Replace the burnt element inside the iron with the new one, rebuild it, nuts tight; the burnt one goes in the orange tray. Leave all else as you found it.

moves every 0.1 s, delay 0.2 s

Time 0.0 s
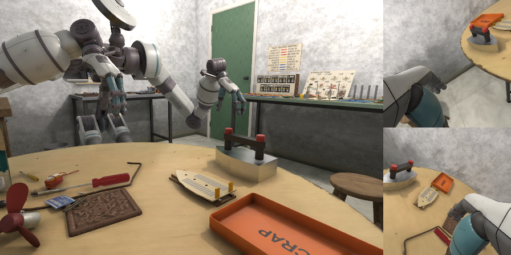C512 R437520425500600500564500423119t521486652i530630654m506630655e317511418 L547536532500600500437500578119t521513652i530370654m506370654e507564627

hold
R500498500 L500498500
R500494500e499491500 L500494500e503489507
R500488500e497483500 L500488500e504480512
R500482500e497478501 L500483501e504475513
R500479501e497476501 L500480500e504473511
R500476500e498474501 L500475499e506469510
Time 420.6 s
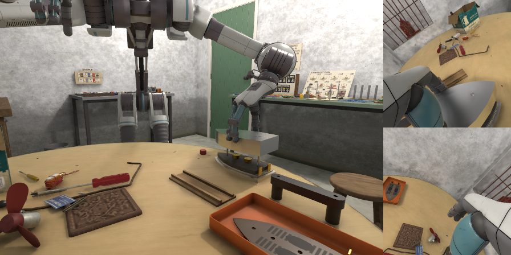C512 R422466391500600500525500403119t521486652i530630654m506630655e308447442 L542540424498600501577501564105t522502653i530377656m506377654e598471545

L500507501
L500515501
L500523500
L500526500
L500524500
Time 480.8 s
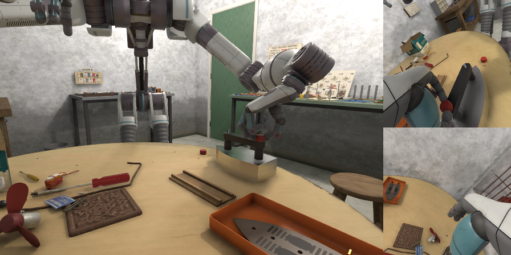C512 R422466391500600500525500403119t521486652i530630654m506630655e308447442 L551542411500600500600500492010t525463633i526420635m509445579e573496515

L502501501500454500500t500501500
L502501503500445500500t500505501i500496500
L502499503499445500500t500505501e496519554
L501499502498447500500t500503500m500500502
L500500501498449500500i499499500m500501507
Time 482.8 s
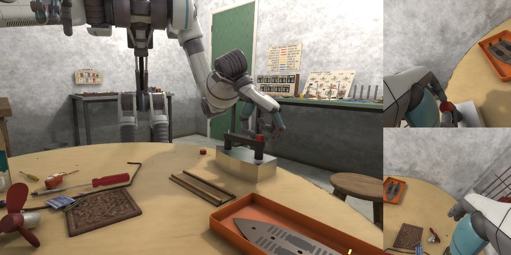C512 R422466391500600500525500403119t521486652i530630654m506630655e308447442 L551542413500600500421500561010t524464632i526421634m509447589e530531537

L502500499499553502500i500505498m500500496
L501500498500551503500t499495498m500500496
L501500498500550503500m500500496e546464495
L501500498500550503500
L501500498500550502500m500499498e524474474
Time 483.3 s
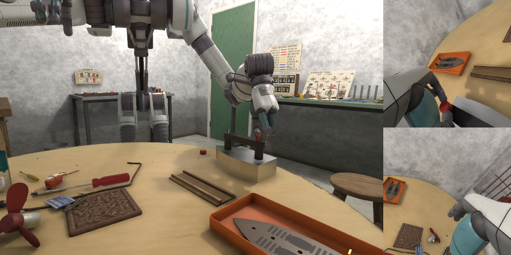C512 R422466391500600500525500403119t521486652i530630654m506630655e308447442 L551542413502600501508499600009t525463633i526421635m509446583e563514548

L501500498500550502500
L500500498500551502500
L499500498501553502500m500499499
L499500498501557502500
L499499498501546501500t500497499i501503499
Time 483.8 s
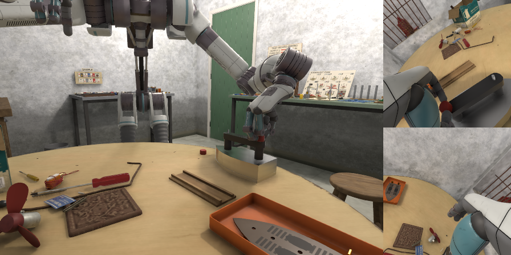C512 R422466391499600500525500403119t521486652i530630654m506630655e308447442 L551542412502600499585499553010t524463632i526421635m509445580e575500534

L499499498501524501500t500501500i500501500m500501501
L499499499501509500500i500499500
L500499499501503500500
L501500500501488500500t500501500i500499500
L501501500501464500500t500502500i500499500
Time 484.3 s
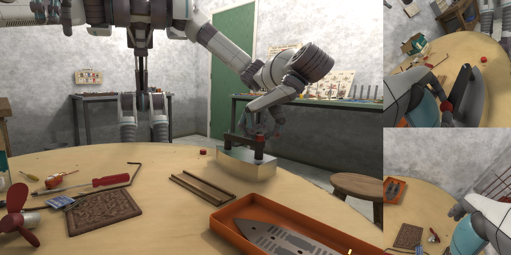C512 R422466391500600500525500403119t521486652i530630654m506630655e308447442 L551542412500600499600500492011t525464633i526420635m509445580e575494515

L502501501500449500500t500504500i500496500e502519551
L502500502499446500500t500504500
L501499503499448500500m500500502e494519551
L501499502498449500500i499499500m500500507e477530543
L501501501498450500500m500500507e468535535
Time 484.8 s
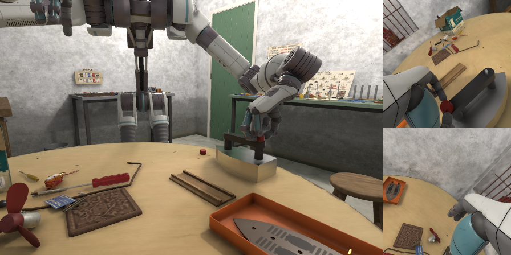C512 R422466391500600500525500403119t521486652i530630654m506630655e308447442 L551543412501600501585499553017t525468632i526416635m509446580e575500532

L500501502499450499500t500500501m500500508
L500498502499450498500m500500506e461531516
L500499502499450498500m500500505
L499500502499448499500
L499500502500446498500t499497500i500502500
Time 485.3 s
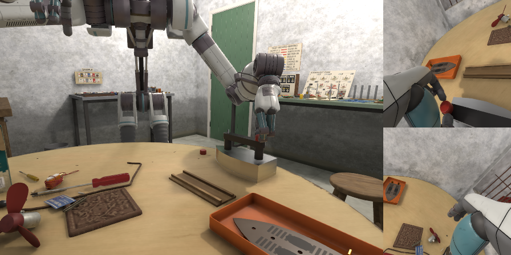C512 R422466391500600500525500403119t521486652i530630654m506630655e308447442 L552542412499600501507499600018t525469633i525415635m509446590e560516548

L499500502501443498500t500494500i501506501m500500501
L498499501501448498500t500491500i501509501
L498499500501470497500t500497500i500500499
L499499500501490497500t500500499i500500499m500500499
Lt501498498i501503497m500500496
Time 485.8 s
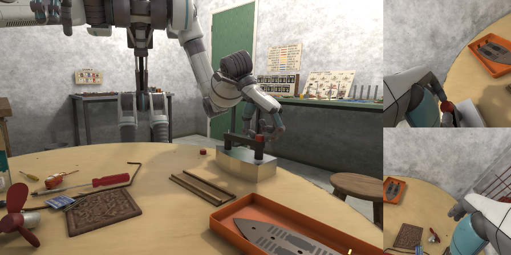C512 R421466391500600500525500403119t521486652i530630654m506630655e308447442 L552542413498600500421498561011t524465634i526420636m509446593e528531538

Lt501496498i501505498
Lt501496498m500500496
L500500500500501500500t501494498i501505499m500500496
L501500499500517500500m500500496
L501500499500541500500m500500496
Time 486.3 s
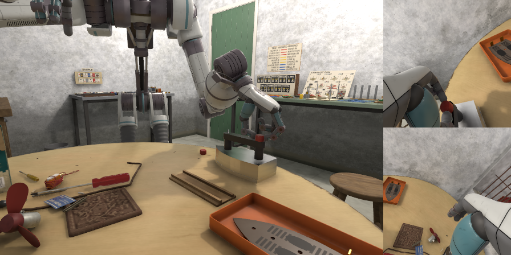C512 R422466391500600500525500403119t521486652i530630654m506630655e308447442 L552542413500600500416500554010t524464633i526421634m509446589e526532535

L502500499500553501500m500500496
L502501499499555502500i500506498m500500496
L501500498499553502500m500500496
L501500498499552502500
L501500498500551502500i501506498m500499498e549464495
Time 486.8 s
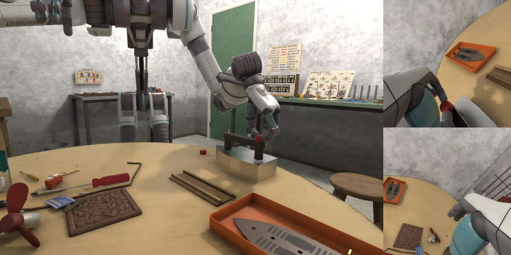C512 R422466391500600500525500403119t521486652i530630654m506630655e308447442 L552542413501600501471499596009t525463633i526421635m509446582e548524547

L500500498500550503500
L500500498500549503500e526474474
L500500498500550502500
L499500498500552502500
L499500498501555502500e503482447
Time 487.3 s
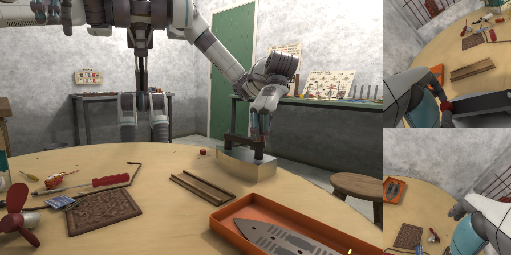C512 R422466391500600500525500403119t521486652i530630654m506630655e308447442 L552542412502600500560499580010t525463633i526421635m509445579e572506541

L498500499501557501500t499495499m500499499
L499499499501544501500t499498499i500503499
L499499499502522501500t499500500i500501500m500501500
L500500500502507500500t500501500i500500499m500501501
L500499501501503500500t500501500i500499500
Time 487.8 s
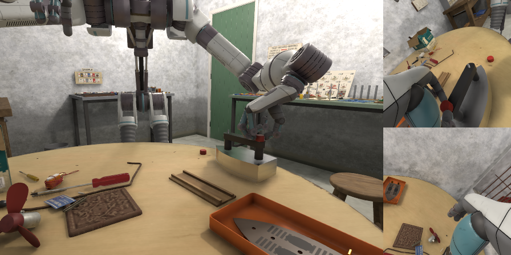C512 R422466391499600500525500403119t521486652i530630654m506630655e308447442 L551542411500600498600500498011t526463633i526421636m509444579e574496517

L501500501500487500500t500501500
L501501500500462500500t500502500i500499500
L502501502500447500500t500505500i500496499
L502499503499444500500t500505500
L502499502498446500500t498500501i500505500m500501514e494519552
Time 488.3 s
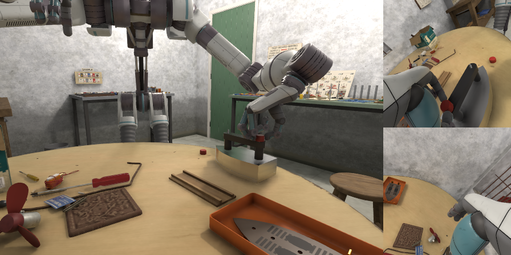C512 R422466391500600500525500403119t521486652i530630654m506630655e308447442 L551543411500600501599500517013t526465633i526419636m509445579e574498521

L501500501498449500500t498500500i500506500
L500500501498453500500t499500500
L500499500498470499500t500499499i500500499m500499503
L500499500499488499500t500496499i500501498m500499498
L501499500499496500500t501494499i501503498m500501496
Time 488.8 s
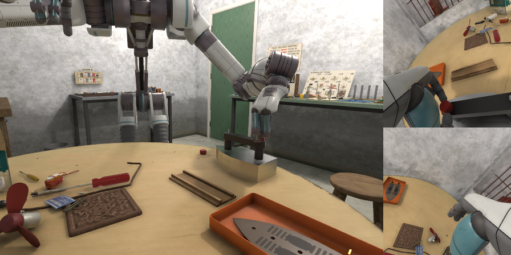C512 R421466391500600500525500403119t521486652i530630654m506630655e308447442 L552543412500600501542499591015t524468633i526421636m509446593e570507545

L500501500499501500500t501494498i501504498m500501496
L499501500500519500500i501505499m500500496e508492491
L499500499500538500500t500496499m500500496
L499500498500548500500i501506499m500500496e516479466
L500500498500551501500t499495499i501506498m500500496
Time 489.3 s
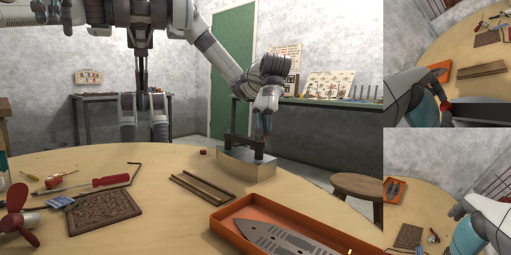C512 R422466391500600500525500403119t521486652i530630654m506630655e308447442 L552543412500600500542500591010t525464632i526421634m509446589e570508546

L498500499501553501500t499495499m500500496
L498500499501555501500i501507498m500500496
L498499499501549501500t500497499i501504498m500500499
L499498499502529500500t500499500i500501500m500500502
L500499500502511500500t500501500i500499500
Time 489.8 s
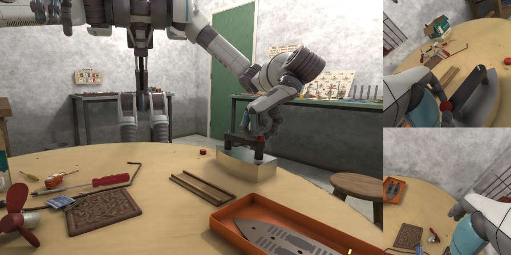C512 R422466391499600500525500403119t521486652i530630654m506630655e308447442 L551543412500600499598500518009t525463632i526421635m509446582e575497523

L500499501501504500500
Lt500501499i500499499
Lt500502499
Lt500505501i500496499
Lt500504500
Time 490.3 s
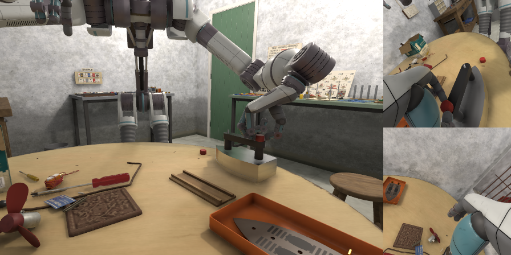C512 R422466391500600500525500403119t521486652i530630654m506630655e308447442 L551542411500600500600500490012t526465633i526419636m509446584e574494514

Lt500502500m500500501
L500497501500498500500t499501500i499497500m500500505
L500491501500493500500m500500506
L498486505500486500500m500500506
L490486516500480500500m500499504
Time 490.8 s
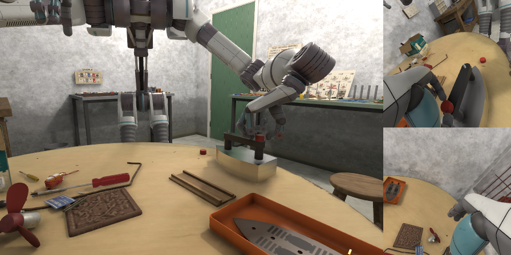C512 R422466391500600500525500403119t521486652i530630654m506630655e308447442 L551542411500600500600500491018t525469632i526415635m509446586e574494514

L481490527499476500500
L474494536499475500500
L471497540500476501500m500500501e503511561
L470498541500476501500e500509561
L470499541500476501500e498505560
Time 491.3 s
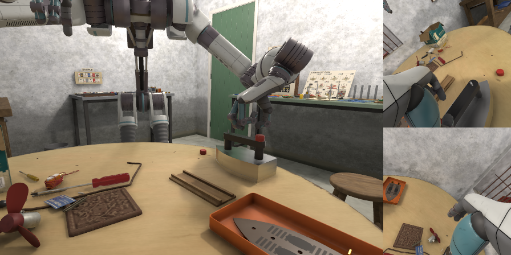C512 R422466391500600500525500403119t521486652i530630654m506630655e308447442 L544536422501600500596499528020t525470633i525414635m509445592e578497535

L470498541499477500500e496502558
L469499541499477500500e491503556
L470502541500477501500e486506554
L471508538500479501500e480509550
L473521534500483500500e474513545
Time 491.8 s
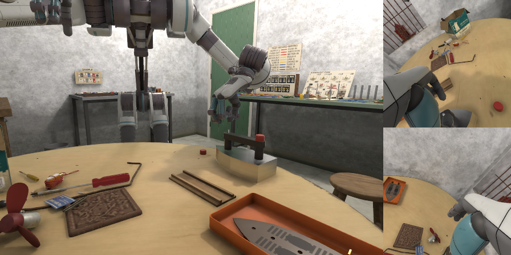C512 R422466391500600500525500403119t521486652i530630654m506630655e308447442 L527535444501600500574499567020t525470633i525414635m509446593e577500566

L478531527500489500500e472513538
L483538519500494500500
L488537512
L492529508
L496518504
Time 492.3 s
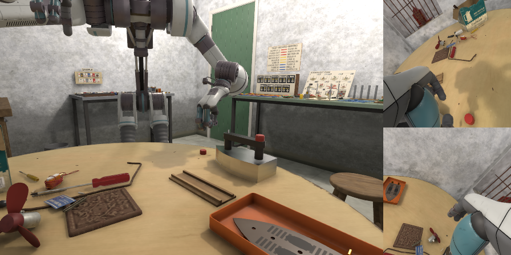C512 R421466391500600500525500403119t521486652i530630654m506630655e308447442 L514547461500600500553500585020t525470633i525414635m509446593e564506589

L498508502
hold
L500500500
hold
hold
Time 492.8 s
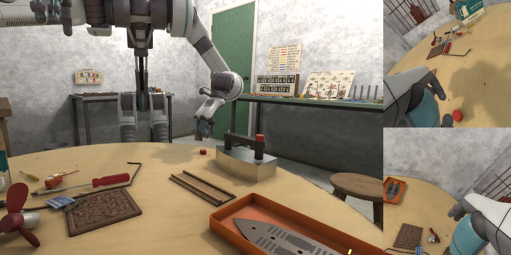C512 R422466391500600500525500403119t521486652i530630654m506630655e308447442 L512556463500600500553500585020t525470633i525414635m509446593e561508592

L500508500
L500517500
L499526501
L499530501t499499500i500501500
L500526501t500495500i501505500e490507502
L500518500t500492500i501508500
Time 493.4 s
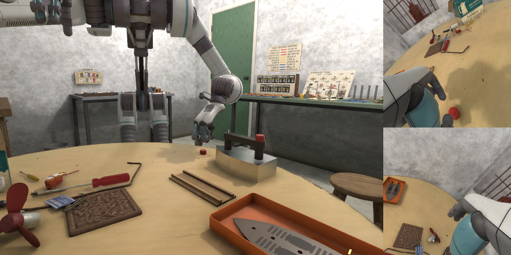C512 R422466391500600500525500403119t521486652i530630654m506630655e308447442 L512563463500600500553500585020t525470633i525414635m509446593e559509593

L500510500t500489500i501510500
Li500504500
Lt500505500i500499500
Lt501503499i501502499m500500498
Lt501500498i501505498m500501496
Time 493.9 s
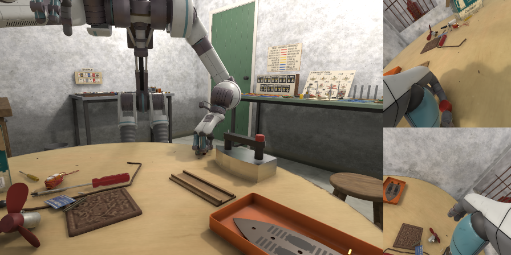C512 R422466391500600500525500403119t521486652i530630654m506630655e308447442 L512571463500600500553500585009t524462634i526421635m509446593e556511594

hold
Lt500495498i500506498m500500496
Lt500495499i501506499m500500496
L500495500m500500496
L500485500t500495499m500500496
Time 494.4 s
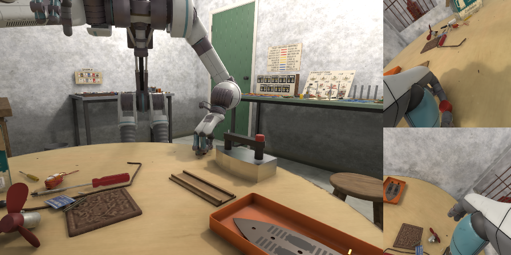C512 R422466391500600500525500403119t521486652i530630654m506630655e308447442 L512571463500600500553500585009t525464632i526423634m509446589e556511594

L500473499m500500496
L500462499m500500496
L501454499501499500500
L502450498501497500500m500499497e510495493
L506453495500491501500e500502494
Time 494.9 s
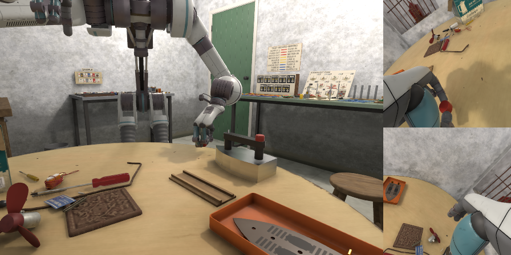C512 R422466391500600500525500403119t521486652i530630654m506630655e308447442 L512561463500600499553500585009t524464633i527423635m509446582e559509593

L512460489500481501500
L517474485501473500500
L521488482501469499500
L522498482500467499500
L522502482500466499500
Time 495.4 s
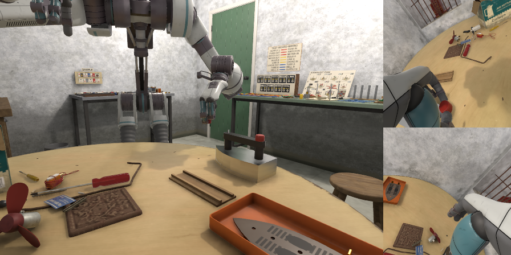C512 R422466391500600500525500403119t521486652i530630654m506630655e308447442 L517538459499600500529500596010t524464633i527423635m509445579e557512589

L521502481500466499500
L522502481500467499500
L521503482500468498500
L520503483500469498500
L516502485500473498500
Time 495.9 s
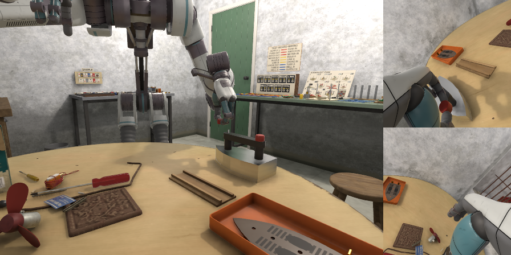C512 R422466391500600500525500403119t521486652i530630654m506630655e308447442 L529538449498600500468499595010t524464633i527423635m509445579e535527580

L512501489501481498500
L507502493501489499500
L503501497500495499500
hold
hold
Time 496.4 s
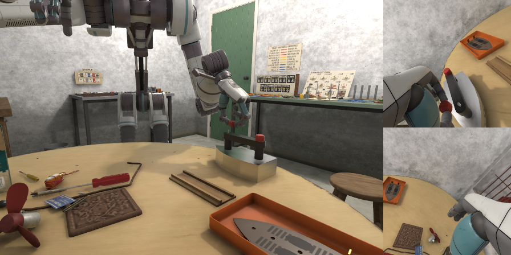C512 R422466391500600500525500403119t521486652i530630654m506630655e308447442 L537538442499600500432499573010t524464633i527423635m509445579e521534566

hold
hold
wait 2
L500501500
hold
hold
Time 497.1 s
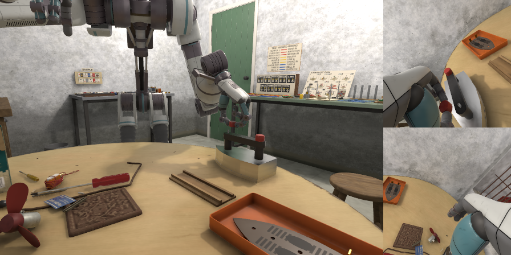C512 R422466391500600500525500403119t521486652i530630654m506630655e308447442 L537538442500600500431500572010t524464633i527423635m509445579e521534566

hold
L494500495
L489501490
L489502488
L492503491
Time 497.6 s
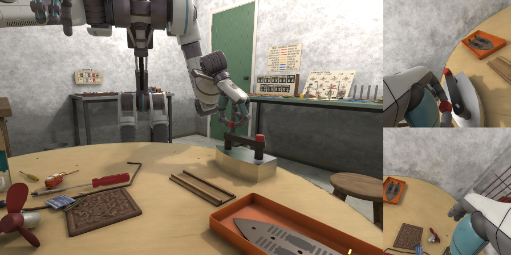C512 R422466391500600500525500403119t521486652i530630654m506630655e308447442 L535539441500600500431500572010t524464633i527423635m509445579e520535565

L495503495t502495498m500499499
hold
hold
hold
hold
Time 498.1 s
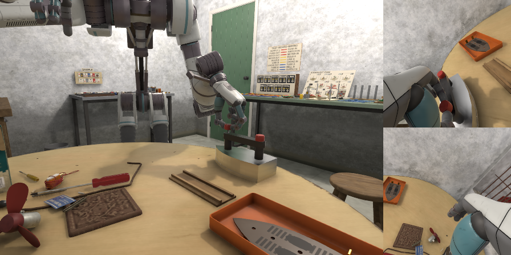C512 R422466391500600500525500403119t521486652i530630654m506630655e308447442 L532540438500600500431500572010t525464633i527423635m509444578e518535561

L500502500
L500505501
L500506501
L500506500
L500505500
hold
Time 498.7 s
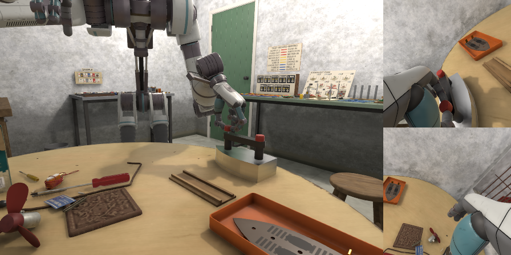C512 R422466391500600500525500403119t521486652i530630654m506630655e308447442 L532541438500600500431500572010t525464633i527423635m509444578e518535562

L500500500
hold
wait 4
L500500500500504500500
L500500499501523500500
L500501498501543500500
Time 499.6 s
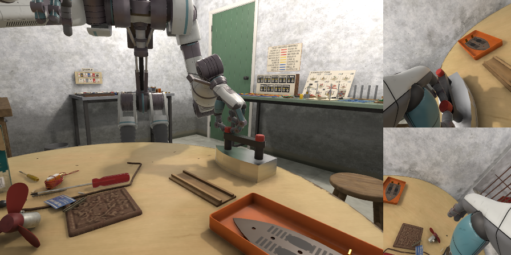C512 R422466391500600500525500403119t521486652i530630654m506630655e308447442 L532542438500600500431500572010t525464633i527423635m509444578e518535563

L501501498500552501500t500495499i500506497
L501500498500554502500
L500500498500555502500
L499500498500554502500e569454490
L500500499500553502500e553461478
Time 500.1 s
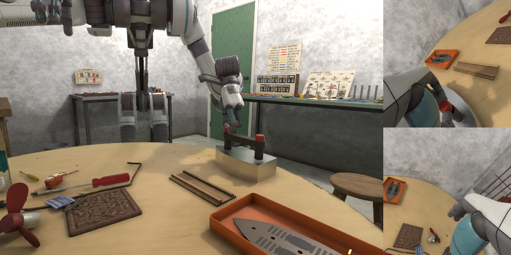C512 R422466391500600500525500403119t521486652i530630654m506630655e308447442 L532543437502600501498499600010t525464633i526423634m509444578e549522570

L500500499500552502500
L499500499501553502500e528477458
L499500499501555502500
L499500499501557502500e508489444
L499500499501557501500
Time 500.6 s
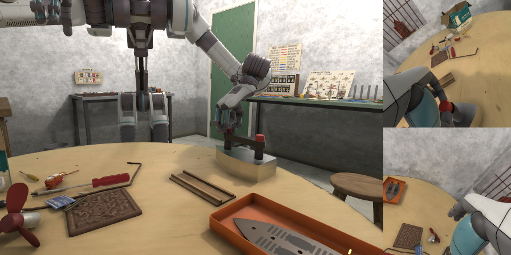C512 R422466391499600500525500403119t521486652i530630654m506630655e308447442 L531543436502600499583499556010t525464633i526423634m509444578e575503557

L499500499502545500500t500498499i500503499
L500499499502524500500t500501500i500501500
L501499500501508500500i500499500
L501500500501503500500
L501500500501490500500t500501500
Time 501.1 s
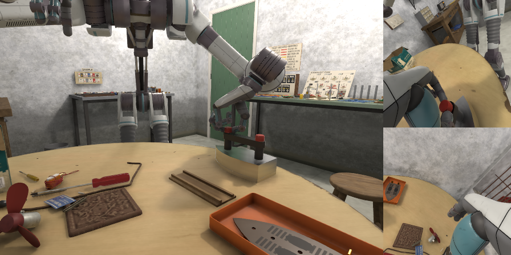C512 R422466391499600500525500403119t521486652i530630654m506630655e308447442 L531542436500600499597500476011t525464633i526422635m509444578e577499534

L501500499500469500500t500502500i500500499
L502500500500455499500t500506501i500495499m500500501
L503499502500450500500t499504500i499493500m500501506e498508552
L503499502499449500500t499502500i499494501m500501507
L502500501499449500500i499498501m500500507e487512550
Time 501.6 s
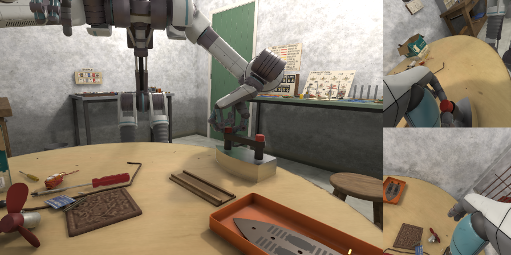C512 R422466391500600500525500403119t521486652i530630654m506630655e308447442 L531543436501600501599499513015t525467634i526420634m509444578e578500543

L501499501498449500500m500500507
L500500502498449499500m500500507e468526538
L500500502499449499500
L500499502499449499500m500500503e442542517
L500498501499449498500
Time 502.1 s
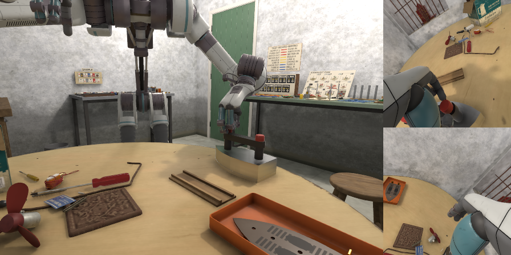C512 R422466391500600500525500403119t521486652i530630654m506630655e308447442 L532542437500600501547499588019t524469634i525415635m509445590e569508567

L500499502500448498500
L500499502500448498500t500496499i500503500
L499499502500448498500t500493499i501507500
L498499501500460497500t500490500i501510501
L498499500500480497500t500501500i500500499
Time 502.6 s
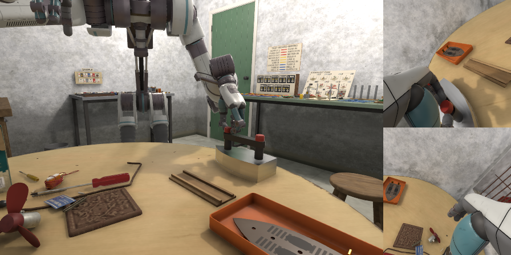C512 R422466391500600500525500403119t521486652i530630654m506630655e308447442 L532542438498600501455499589018t524469634i525415635m509445592e534530568

Lt501501499i500499499m500500499
Lt502499497i501501497m500501496
Lt501496498i501503498
L500499500501500500500t501494499i501505499m500500496
L500499500501504500500m500500496
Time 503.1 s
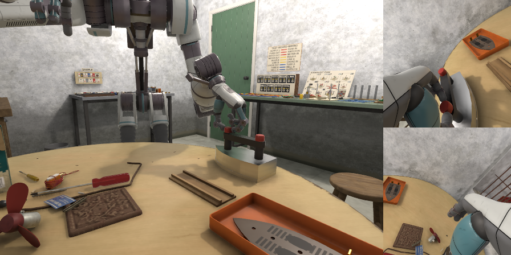C512 R422466391500600500525500403119t521486652i530630654m506630655e308447442 L532542438500600500426500567013t524466633i526420634m509445591e519535562

L501500498500523500500t500495499m500500496
L501500498500544500500t500494498i500505499m500500496
L502500498500553501500m500500496
L501500497500554502500m500500496
L500500497500553502500t500494498i501505498m500500496
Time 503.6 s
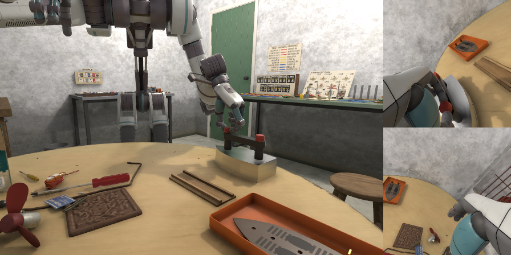C512 R421466391500600500525500403119t521486652i530630654m506630655e308447442 L532542438502600501453500588010t524464633i526422634m509446585e532531567

L500500497500553503500m500499497
L500499497500552503500e558456483
L499499498500551503500
L498500498500552503500e528476464
L498500498501553502500
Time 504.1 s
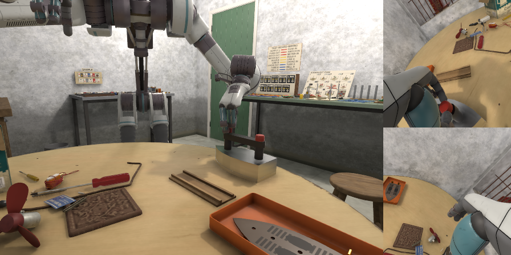C512 R422466391500600500525500403119t521486652i530630654m506630655e308447442 L532542437503600501548498588010t524464633i526422634m509445579e570507566

L497499498501555502500e508490447
L497499499501557501500
L497499499501553501500t500495499i500503499
L498499499502534501500t500499500i500501500
L498499499502514500500t500501500i500499500
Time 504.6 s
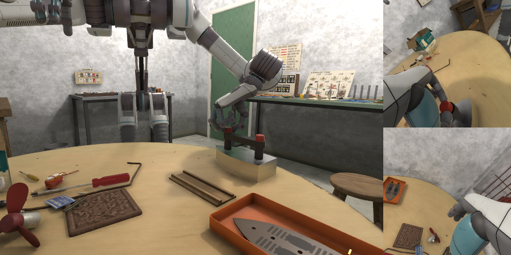C512 R422466391499600500525500403119t521486652i530630654m506630655e308447442 L531542436501600498600499506010t524464633i526422635m509445579e579498543

L498499500501504500500
L499500500501496500500t499501500i500499500
L500501499501474500500
L502501499500453500500t500504500i500497500
L502500501499445500500t500505500i500496499e500508557
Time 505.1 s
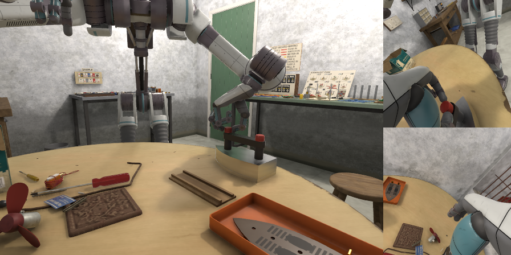C512 R422466391500600500525500403119t521486652i530630654m506630655e308447442 L531542436501600499597499478013t525466633i526421635m509445579e579497534

L503499502499445500500
L502499502499447500500t500501500i499497500m500501506e489510550
L502499501498449500500t500499500m500502509
L501501502498450499500t500498500m500502509e470525537
L500501502499450499500m500500507
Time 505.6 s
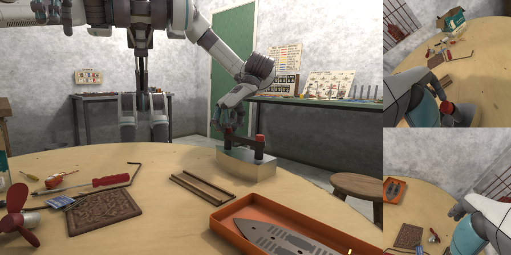C512 R422466391500600500525500403119t521486652i530630654m506630655e308447442 L532542436501600502575498566020t524471633i526416634m509445580e577501559

L500500502499448499500m500499505e443544517
L500499502499447498500
L499500503500446498500t500498500i500501501
L499500502500445498500t500495500i501505501
L499500502500446498500t500492500i501508501
